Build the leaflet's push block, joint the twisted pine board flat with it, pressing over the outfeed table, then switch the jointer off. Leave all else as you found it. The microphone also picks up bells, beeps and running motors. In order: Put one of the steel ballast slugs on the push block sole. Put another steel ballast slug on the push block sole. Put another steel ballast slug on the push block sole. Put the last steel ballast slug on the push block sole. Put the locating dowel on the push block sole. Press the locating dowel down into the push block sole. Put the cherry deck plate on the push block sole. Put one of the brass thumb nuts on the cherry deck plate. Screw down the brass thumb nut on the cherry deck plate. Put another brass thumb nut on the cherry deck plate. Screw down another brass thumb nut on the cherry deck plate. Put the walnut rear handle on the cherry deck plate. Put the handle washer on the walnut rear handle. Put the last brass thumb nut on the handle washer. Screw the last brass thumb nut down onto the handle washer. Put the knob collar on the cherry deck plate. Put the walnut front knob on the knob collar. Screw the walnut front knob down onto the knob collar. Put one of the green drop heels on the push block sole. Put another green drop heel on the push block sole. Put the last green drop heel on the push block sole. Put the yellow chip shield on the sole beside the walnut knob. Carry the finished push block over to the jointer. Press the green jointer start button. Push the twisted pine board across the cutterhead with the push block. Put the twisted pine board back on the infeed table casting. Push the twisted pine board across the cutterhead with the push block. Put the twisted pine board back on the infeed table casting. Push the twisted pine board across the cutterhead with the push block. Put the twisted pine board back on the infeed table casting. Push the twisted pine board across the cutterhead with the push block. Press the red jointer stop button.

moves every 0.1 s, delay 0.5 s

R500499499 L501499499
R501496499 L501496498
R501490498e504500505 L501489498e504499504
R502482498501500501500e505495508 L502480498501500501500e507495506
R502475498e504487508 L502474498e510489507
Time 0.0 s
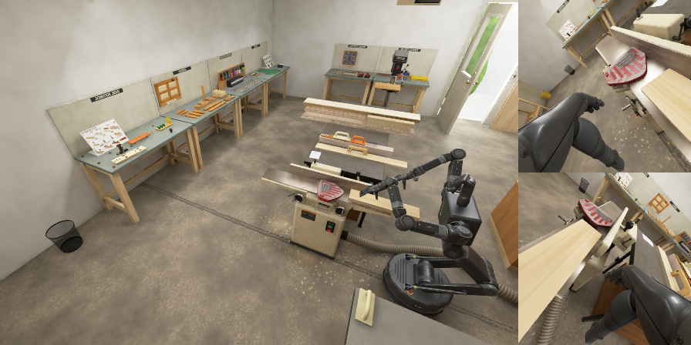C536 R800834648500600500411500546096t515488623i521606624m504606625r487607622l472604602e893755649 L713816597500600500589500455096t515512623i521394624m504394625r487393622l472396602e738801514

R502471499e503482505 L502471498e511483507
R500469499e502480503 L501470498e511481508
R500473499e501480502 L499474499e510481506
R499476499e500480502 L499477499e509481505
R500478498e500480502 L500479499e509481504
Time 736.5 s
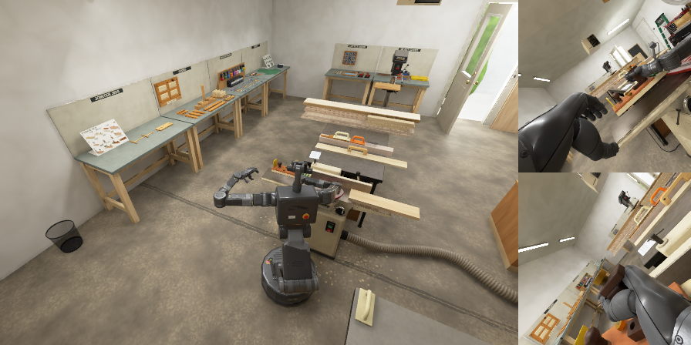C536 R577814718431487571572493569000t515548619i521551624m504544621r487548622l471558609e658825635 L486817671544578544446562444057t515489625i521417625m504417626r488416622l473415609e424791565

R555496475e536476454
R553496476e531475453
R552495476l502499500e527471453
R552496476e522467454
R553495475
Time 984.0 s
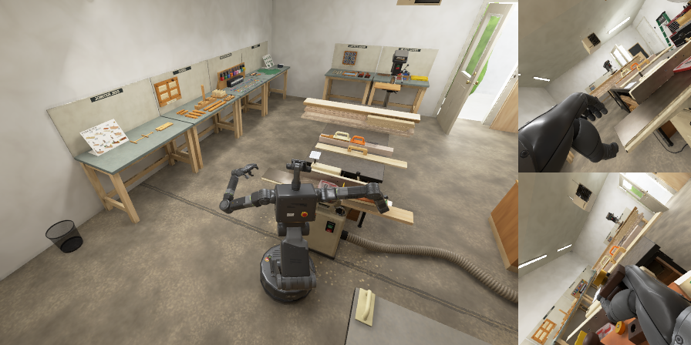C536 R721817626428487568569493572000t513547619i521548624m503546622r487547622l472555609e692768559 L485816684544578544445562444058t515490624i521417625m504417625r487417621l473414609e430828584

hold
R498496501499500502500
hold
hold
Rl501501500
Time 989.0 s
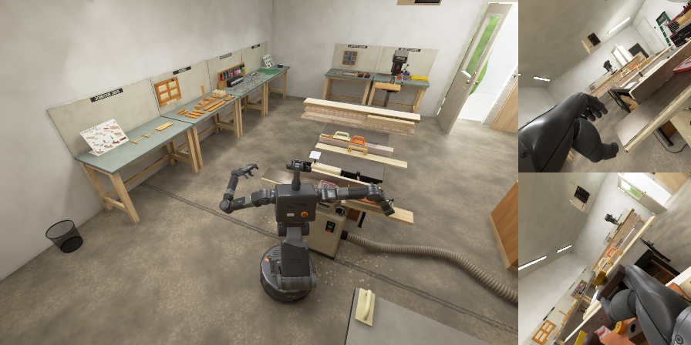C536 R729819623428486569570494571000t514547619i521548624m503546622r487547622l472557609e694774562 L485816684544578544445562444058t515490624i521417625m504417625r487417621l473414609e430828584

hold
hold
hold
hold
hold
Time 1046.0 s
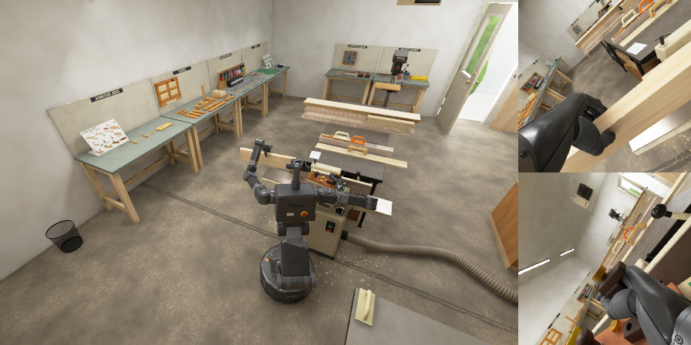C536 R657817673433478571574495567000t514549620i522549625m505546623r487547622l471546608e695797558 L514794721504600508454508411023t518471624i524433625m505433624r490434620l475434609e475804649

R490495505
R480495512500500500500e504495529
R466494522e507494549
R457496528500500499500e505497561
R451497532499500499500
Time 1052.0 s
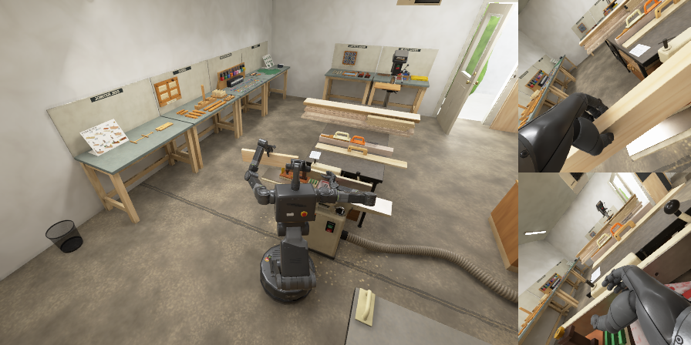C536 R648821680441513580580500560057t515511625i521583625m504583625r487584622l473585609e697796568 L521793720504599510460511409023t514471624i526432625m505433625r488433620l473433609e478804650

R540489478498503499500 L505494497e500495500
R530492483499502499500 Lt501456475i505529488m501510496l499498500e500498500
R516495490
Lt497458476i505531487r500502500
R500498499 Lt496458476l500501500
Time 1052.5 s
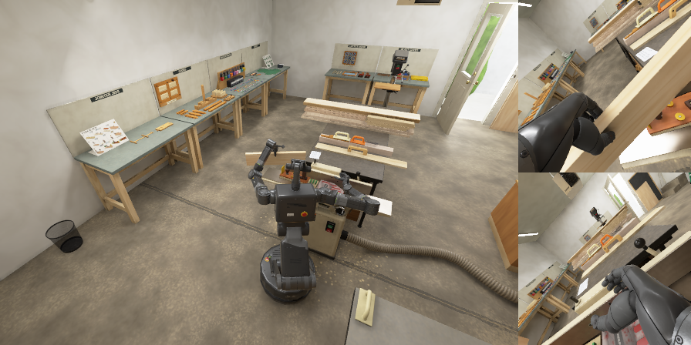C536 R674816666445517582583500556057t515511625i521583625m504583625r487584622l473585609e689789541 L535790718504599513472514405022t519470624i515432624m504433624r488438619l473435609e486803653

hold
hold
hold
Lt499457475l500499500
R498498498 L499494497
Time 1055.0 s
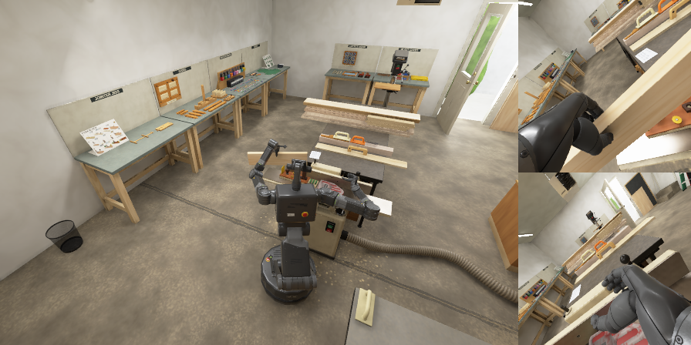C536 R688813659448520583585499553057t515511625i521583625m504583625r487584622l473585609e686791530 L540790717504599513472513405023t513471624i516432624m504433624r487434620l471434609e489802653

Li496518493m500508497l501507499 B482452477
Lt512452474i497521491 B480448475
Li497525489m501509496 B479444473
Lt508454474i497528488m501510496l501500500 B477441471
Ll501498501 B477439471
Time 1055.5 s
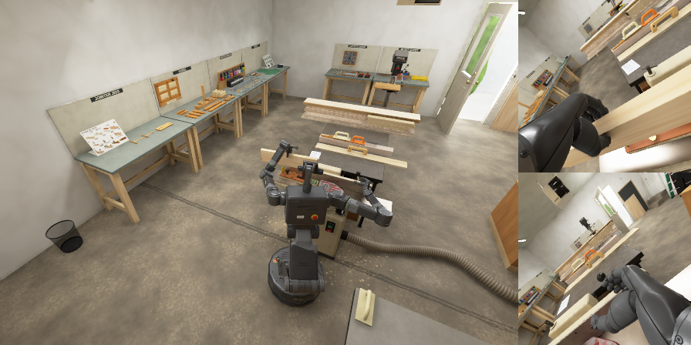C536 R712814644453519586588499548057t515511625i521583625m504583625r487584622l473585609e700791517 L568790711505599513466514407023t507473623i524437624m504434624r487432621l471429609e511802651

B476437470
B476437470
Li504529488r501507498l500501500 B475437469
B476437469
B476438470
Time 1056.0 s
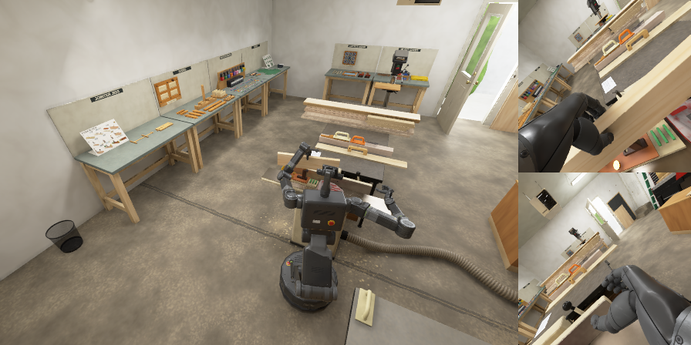C536 R749814617462519591592500539057t515511625i521583625m504583625r487584622l473585609e724791493 L612790698506599512457513411023t514471624i518432625m504433625r487435620l472434609e548802644

Lt499454473i495526489m500508497l500499500 B477439471
Lt501453473i492523490 B477441471
Lt505452473i493521491l501504499 B478443472
B480447474
Li497524490l501505499 B482451477
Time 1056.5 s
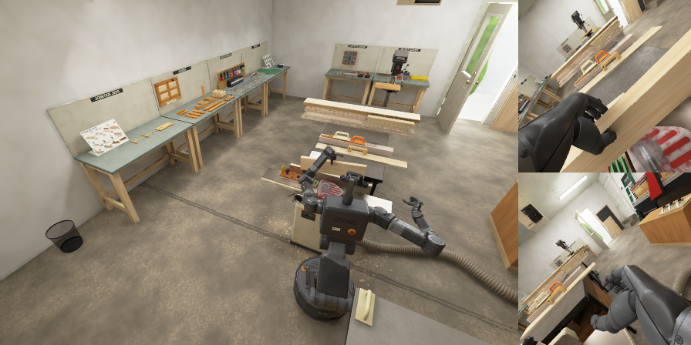C536 R788814582473519594596500528057t515511625i521583625m504583625r487584622l473585609e749791462 L661790678507599511448513416023t519472624i527433625m505434624r488436620l472433609e591802632

Lr501509497l501502500 B483455478
B485460481
Li501527489l500499500 B486464483
B489470486
B491475488
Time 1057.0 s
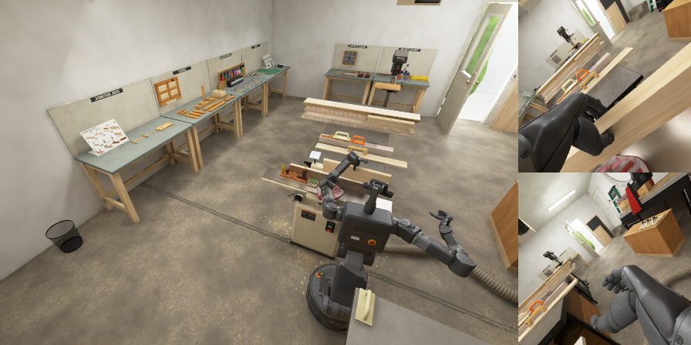C536 R819814547483519597598500518057t515511625i521583625m504583625r487584622l473585609e768791430 L704790655508599511439513422023t515472624i523433625m504433625r487434621l472433609e629802617

B493481491
Li492524490l500502500 B495487494
Li491521491l501504500 B498494497
hold
Li496524490
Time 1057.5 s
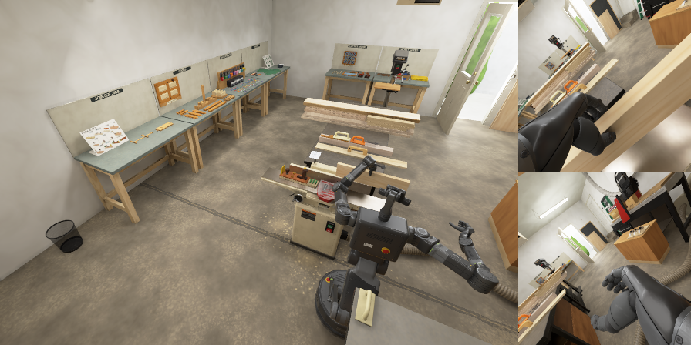C536 R837814523489519598599500511057t515511625i521583625m504583625r487584622l473585609e779790409 L729790639509599510434513426023t518472624i528433625m504434624r488435621l472434609e654802604

Li499526489l501500500
Li500529488l500498500
hold
hold
L498495499l500501500
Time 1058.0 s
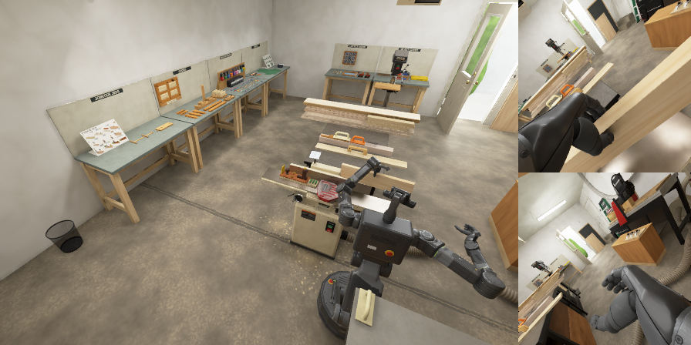C536 R841814517491519598600499510057t515511625i521583625m504583625r487584622l473585609e782790402 L734790635509599510433514427023t514471624i520433625m504433625r487435621l472434609e660802600

hold
hold
hold
hold
hold
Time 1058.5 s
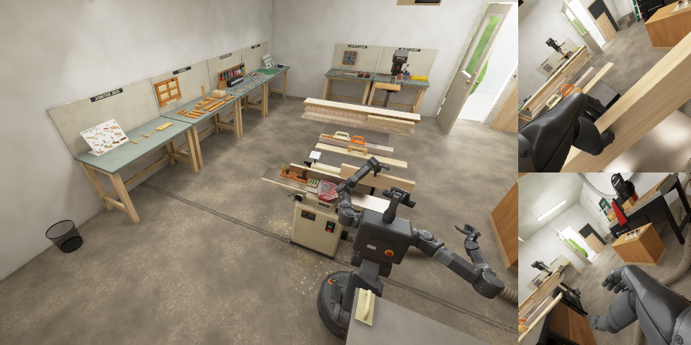C536 R841814517491519598600500510057t515511625i521583625m504583625r487584622l473585609e782791402 L735790635509599510433513427023t516471624i523432625m504433625r488434621l472433609e661802600

hold
hold
hold
hold
hold
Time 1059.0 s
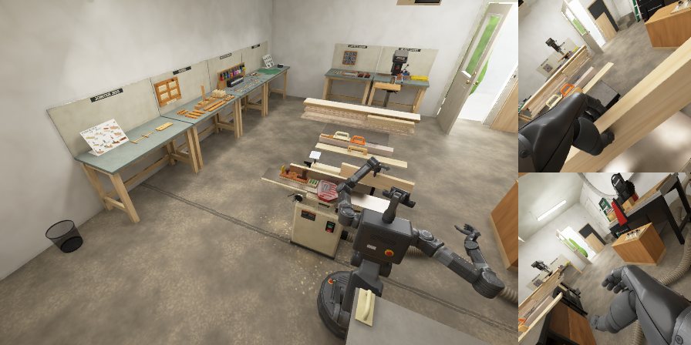C536 R841814517491519598600500510057t515511625i521583625m504583625r487584622l473585609e782791402 L734790635509599510433513427023t515471624i523433625m504433625r488434621l472433609e661802600

hold
hold
hold
Lt506455474i497528488l501500500
hold
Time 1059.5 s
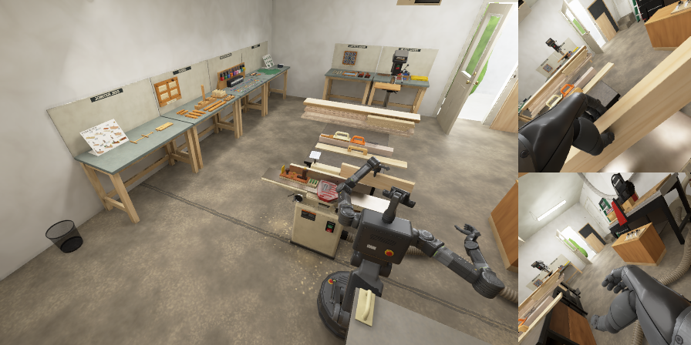C536 R841814517491519598600500510057t515511625i521583625m504583625r487584622l473585609e782791402 L734790635509599510433513427023t515471624i523432625m504433625r488434621l472433609e661802600

hold
Lr501509497l500501500
hold
hold
hold
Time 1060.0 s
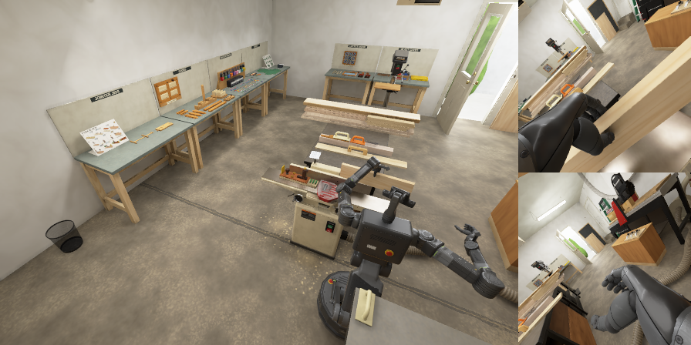C536 R841814517491519598600500510057t515511625i521583625m504583625r487584622l473585609e782791402 L734790635509599510433513427023t515471624i523432625m504433625r488434621l473433609e661802600

hold
hold
hold
hold
hold
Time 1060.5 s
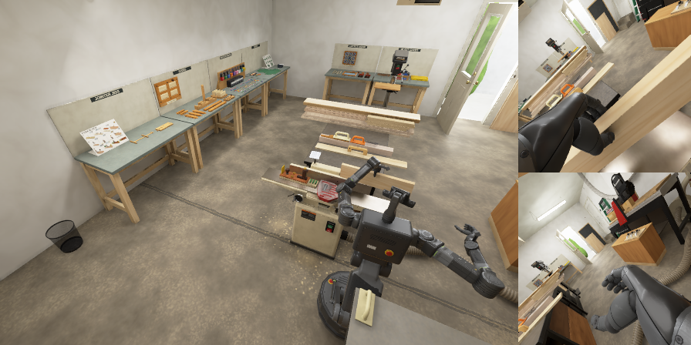C536 R841814517491519598600500510057t515511625i521583625m504583625r487584622l473585609e782791402 L734790635509599510433513427023t516471624i523432625m504433625r488434621l473434609e661802600

hold
hold
hold
hold
hold
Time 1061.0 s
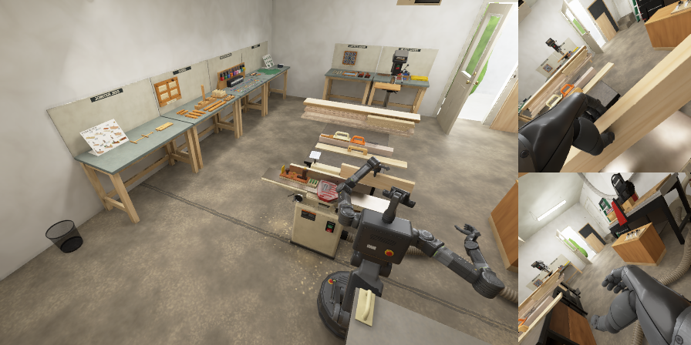C536 R841814517491519598600500510057t515511625i521583625m504583625r487584622l473585609e782791402 L734790635509599510433513427023t516471624i523432625m504433625r488434621l473434609e661802600

hold
Li497529487r500508497l501500499
hold
hold
Li502528488r501508497l499501500
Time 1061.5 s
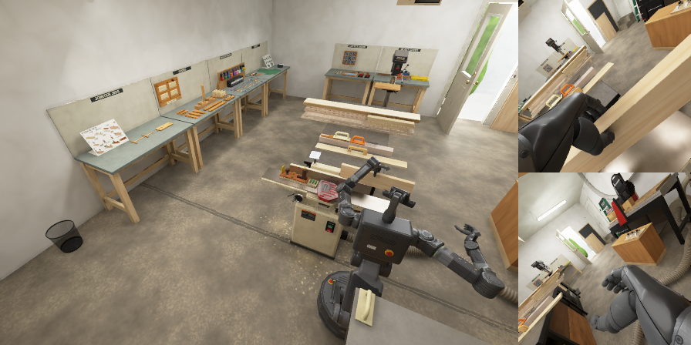C536 R841814517491519598600500510057t515511625i521583625m504583625r487584622l473585609e782791402 L734790635509599510433513427023t516471624i523432625m504433625r488434621l473434609e661802600

hold
hold
hold
Lt501456475i505529488r500504499l500499501
hold
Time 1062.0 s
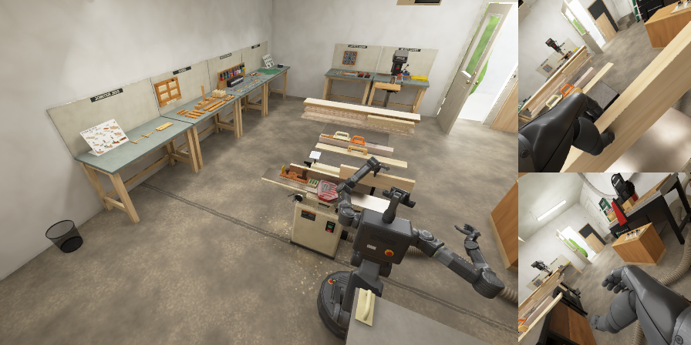C536 R841814517491519598600500510057t515511625i521583625m504583625r487584622l473585609e782791402 L734790635509599510433513427023t517471624i516432625m504434624r488437620l474434608e661802600

hold
hold
hold
hold
hold
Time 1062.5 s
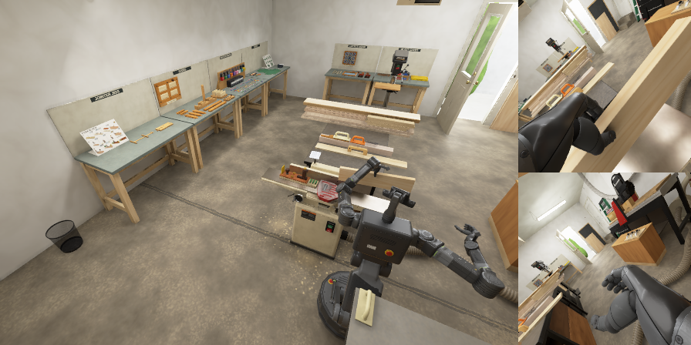C536 R841814517491519598600500510057t515511625i521583625m504583625r487584622l473585609e782791402 L734790635509599510433513427022t519470624i516431625m504434624r488439619l473434609e661802600

hold
hold
hold
hold
hold
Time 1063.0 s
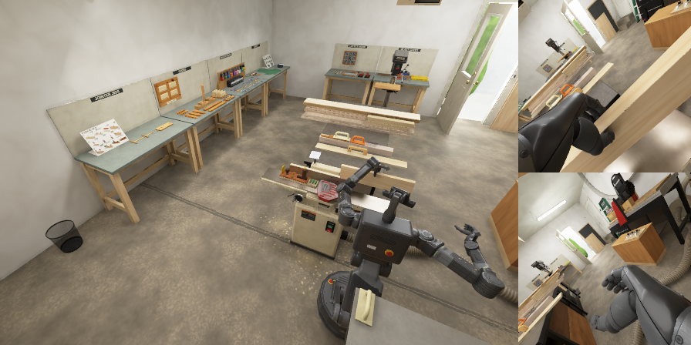C536 R841814517491519598600500510057t515511625i521583625m504583625r487584622l473585609e782791402 L734790635509599510433513427023t516470624i521432625m504433625r488435621l473434609e661802600

Lt502455475l500499500
hold
hold
Ll500501500
hold
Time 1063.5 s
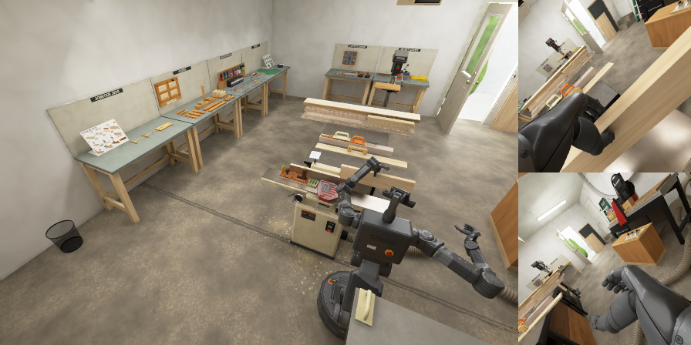C536 R841814517491519598600500510057t515511625i521583625m504583625r487584622l473585609e782791402 L734790635509599510433513427023t516471624i521432625m504433625r488435621l473434609e661802600

hold
hold
Ll499499500
hold
hold
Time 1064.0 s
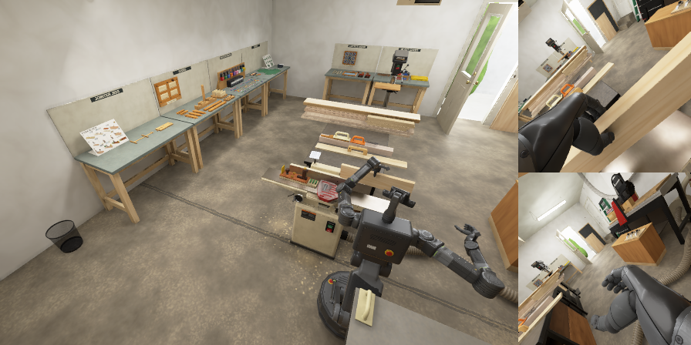C536 R841814517491519598600500510057t515511625i521583625m504583625r487584622l473585609e782791402 L734790635509599510433513427023t515471624i521432625m504433625r488435621l473433609e661802600

hold
hold
hold
hold
hold
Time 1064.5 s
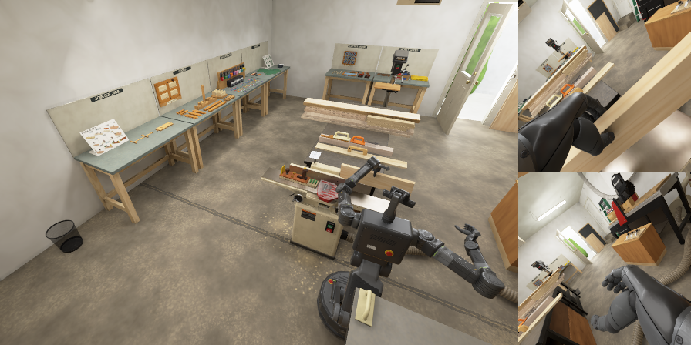C536 R841814517491519598600500510057t515511625i521583625m504583625r487584622l473585609e782791402 L734790635509599510433513427023t515471624i521432625m504433625r488435621l472433609e661802600

hold
hold
hold
hold
hold
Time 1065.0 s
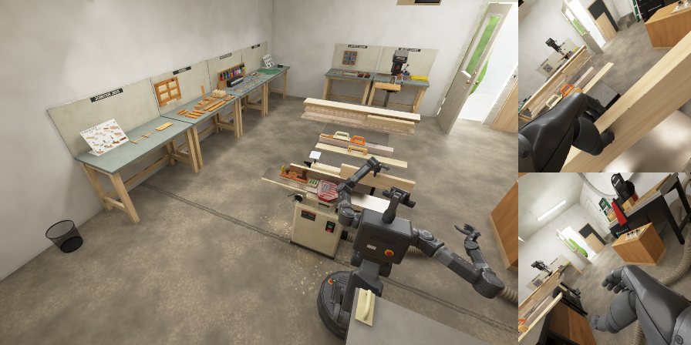C536 R841814517491519598600500510057t515511625i521583625m504583625r487584622l473585609e782791402 L734790635509599510433513427023t515471624i521432625m504433625r488435621l472433609e661802600

hold
hold
hold
hold
hold
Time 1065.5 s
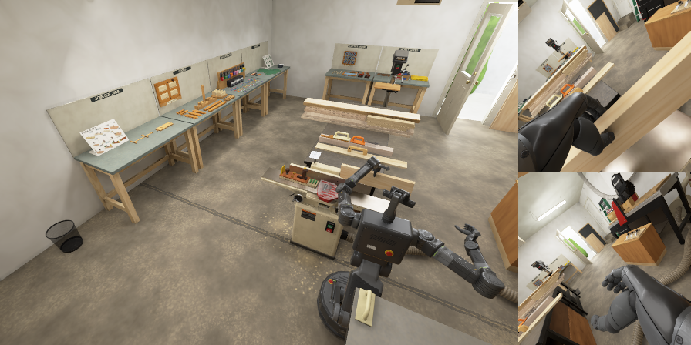C536 R841814517491519598600500510057t515511625i521583625m504583625r487584622l473585609e782791402 L734790635509599510433513427023t515471624i521432625m504433625r488435621l472433609e661802600

hold
hold
hold
hold
hold
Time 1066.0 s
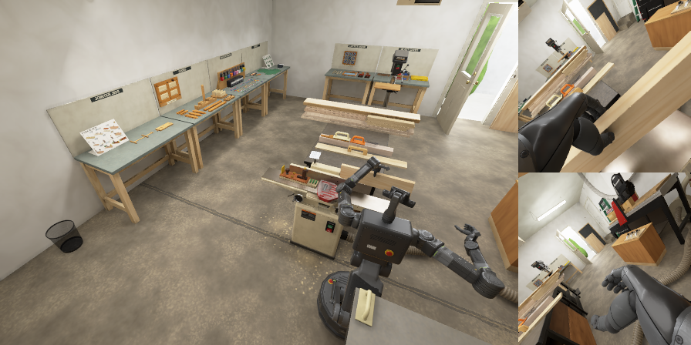C536 R841814517491519598600500510057t515511625i521583625m504583625r487584622l473585609e782791402 L734790635509599510433513427023t515471624i521432625m504433625r488435621l472433609e661802600

hold
L501500497500499500500
L506506495499498500500e500500500
L513516493498497501500e501502499
L517522491497496502500e502500499
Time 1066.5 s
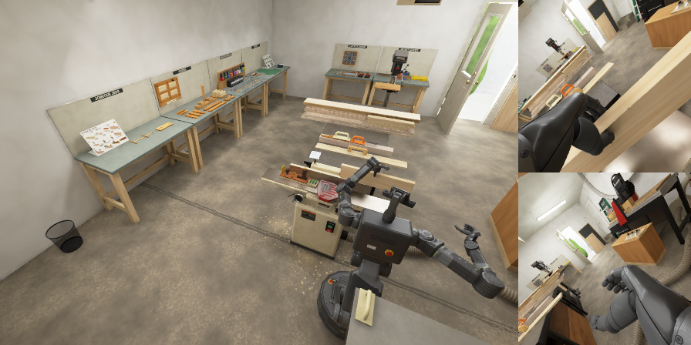C536 R841814517491519598600500510057t515511625i521583625m504583625r487584622l473585609e782791402 L734790635509599510433513427023t515471624i521432625m504433625r488435621l472433609e661802600

L521527489497495503500e503498499
L521528489497495503500e503495500
L521528490497494502500e509502497
L521529489496494502500e515508494
L521530489496495502500e518512492
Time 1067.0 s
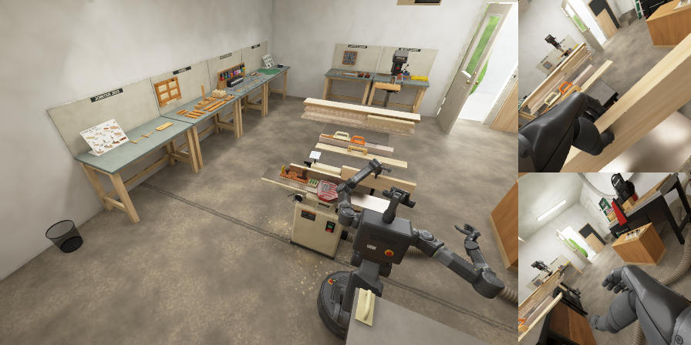C536 R841814517491519598600500510057t515511625i521583625m504583625r487584622l473585609e782791402 L738795633508599508435511425023t515471624i521432625m504433625r488434621l472433609e661803600

L518529490497495502500e516511493
L512528493e510511495
L506527496499498501500
L501525498t504455475r501509497
L499524499
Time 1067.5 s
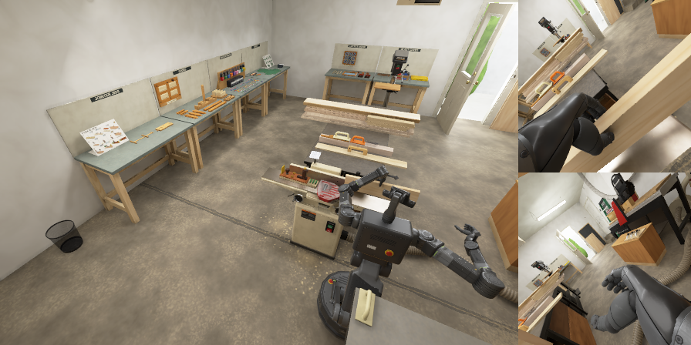C536 R841814517491519598600500510057t515511625i521583625m504583625r487584622l473585609e782791402 L749812628502600503442503419023t515471624i521432625m504433625r488434621l472433609e665804599

L498524499
L498522499
L498517499
L499509499
L497506496503500498500
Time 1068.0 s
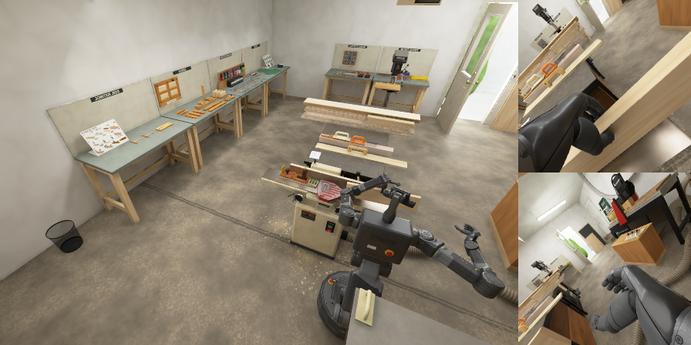C536 R841814517491519598600500510057t515511625i521583625m504583625r487584622l473585609e782791402 L754827625500600500445500416023t515471624i521432625m504433625r488434621l472433609e669811596

L495506492506499497500
L492506487510499495500
L490506483513499493500
L488507480515498492500
L488510479516498492500
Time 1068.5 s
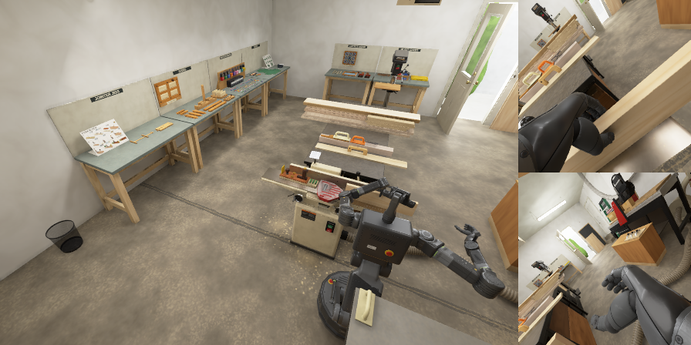C536 R841814517491519598600499510057t515511625i521583625m504583625r487584622l473585609e782791402 L754837625501600501445501416023t515471624i521432625m504433624r488435621l472433609e667817595

L488512480516498492500
L489515481516499491500
L489517482515499491500
L490520483514498492500
L491522485515498492500t506455475r500509497l501501500
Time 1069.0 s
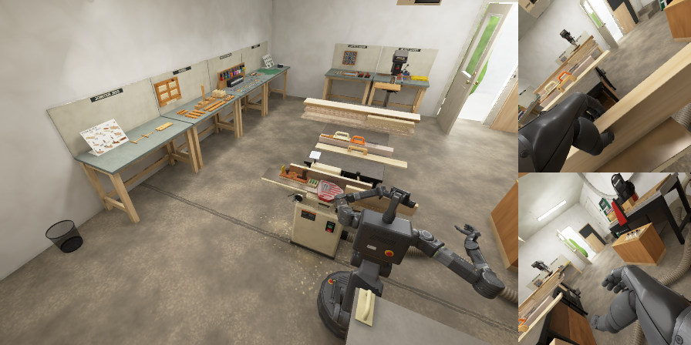C536 R841814517491519598600499510057t515511625i521583625m504583625r487584622l473585609e782791402 L751837619511597520448523418023t515471624i521432625m504433624r488434621l472433609e659824595

L492525487515498492500
L492526489515499492500
L492525489515499492500
L492525490515499492500
L493526491514498491500t506453473i498526490m500508498
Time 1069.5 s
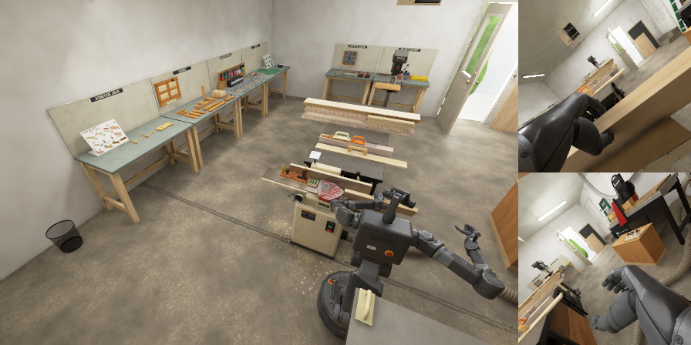C536 R841813516491519598600499510057t515511625i521583625m504583625r487584622l473585609e782791402 L746840609526582550458557429023t514471624i521433624m504433624r488434621l472432609e650835591

L494527493514498491500e495515486
L495526494514499491500e498513488
L495526496515499491500e501512488
L496526497514499491500
L497521498511499493500
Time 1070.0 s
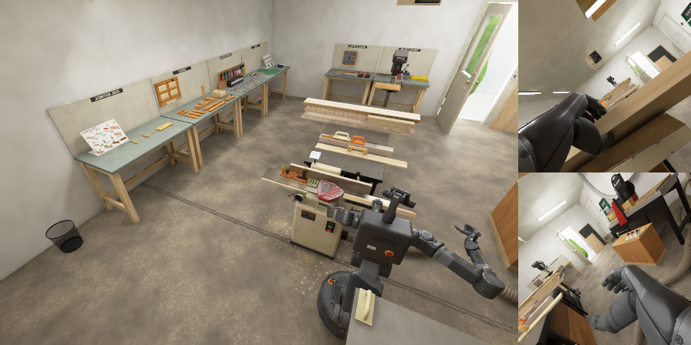C536 R841814517491519598600499510057t515511625i521583625m504583625r487584622l473585609e782791402 L743849603537559572470581449023t515472624i522434623m504434624r488436620l473433609e643846584

L498516499507500495500
L499509500502500497500
hold
hold
Lt509452473i504524491r500507498
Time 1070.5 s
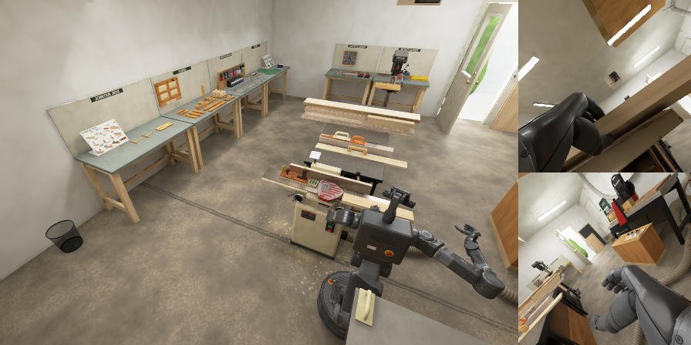C536 R841814517491519598600499510057t515511625i521583625m504583625r487584622l473585609e782791402 L742860600543530585485595474024t513473624i516435623m504434624r488435620l473433609e642852578

hold
hold
L500501501
hold
Lt508451472r501507498
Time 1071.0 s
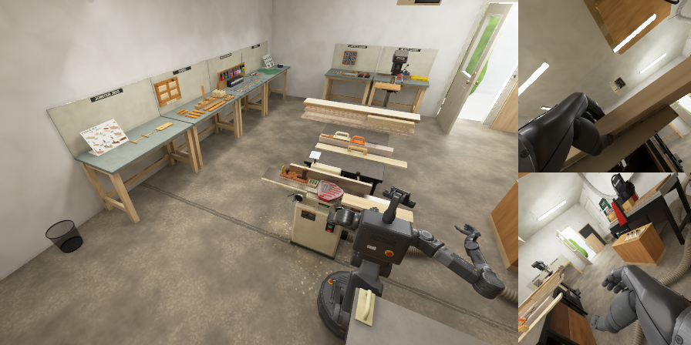C536 R841814517491519598600499510057t515511625i521583625m504583625r487584622l473585609e782791402 L741862600544523587489597480024t513473624i516435623m504434624r488435620l473433609e644854575

hold
hold
hold
hold
hold
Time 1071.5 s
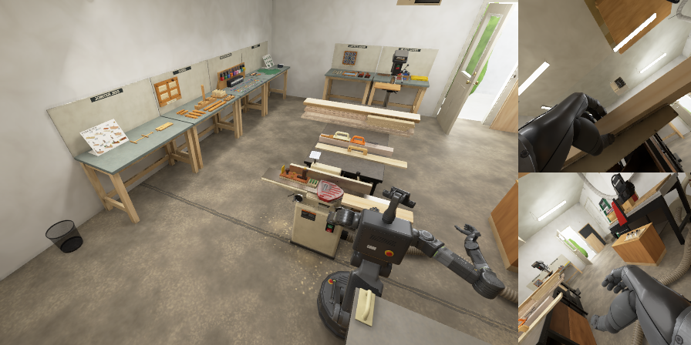C536 R841814517491519598600499510057t515511625i521583625m504583625r487584622l473585609e782791402 L741863600544523587489597479024t514473624i521434624m504434624r487435620l473433609e644855575

hold
hold
hold
L499498501500500500500
hold
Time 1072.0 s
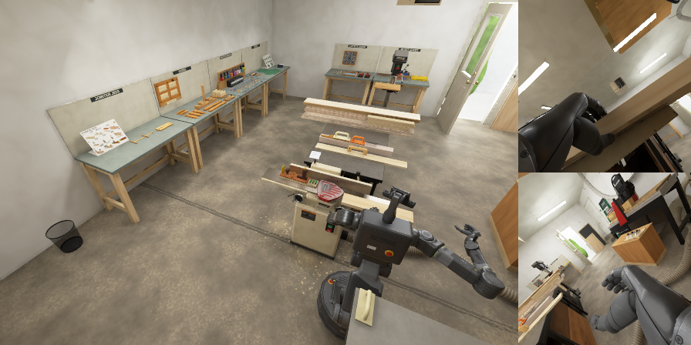C536 R841814517491519598600499510057t515511625i521583625m504583625r487584622l473585609e782791402 L741863600544523586489597479024t515473624i521434624m504433624r488435620l473433609e644855575

hold
hold
L500501501t505463484i499517494m500506498r500504499
L500501501t501488497i500505499m500502500r500501500
Lt500501500i500499500m500499500r500499500l500499500
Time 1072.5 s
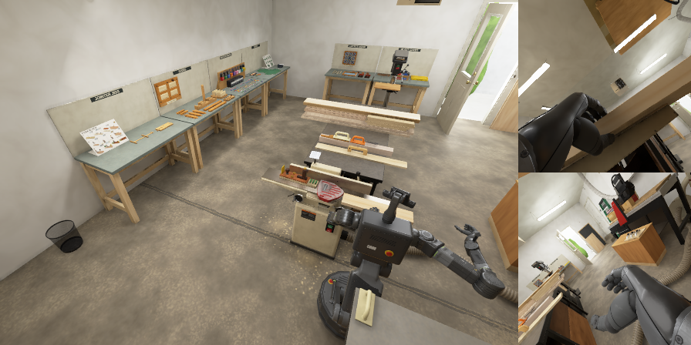C536 R841814517491519598600499510057t515511625i521583625m504583625r487584622l473585609e782791402 L741862600544522587489598481024t515473624i521434624m504433624r488435620l473433609e644855575

Lt500501500m500499500r500499500l500498500
Lt500501499i500498500m500498500r500498500l500497500
Lt500501499i500498500m500497500r500497500l500497500
Lt500506499i500493500m500493500r500493501l500493500
Lt501513499i500486501m500488500r500487501l500488500
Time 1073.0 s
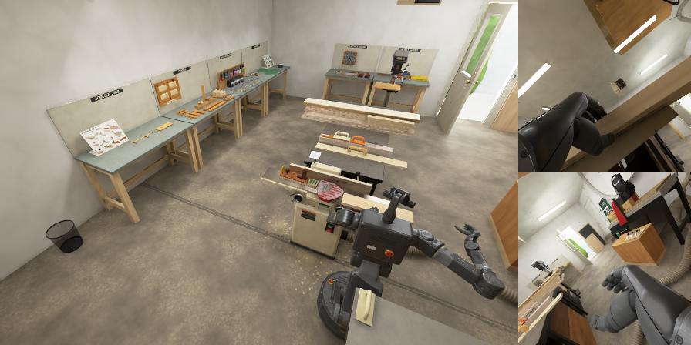C536 R841814517491519598600499510057t515511625i521583625m504583625r487584622l473585609e782791402 L741863600544522587489598481026t515474625i521434624m504433625r488434620l473433609e644855575

Lt500514500i500483501m500486500r500484501l500485500
Lt500509501i500489501m500491501r500490501
Lt500503501i500496501m500497501r500496500
Li500502500l499500500
L499500500499500500500t500499500m500501500
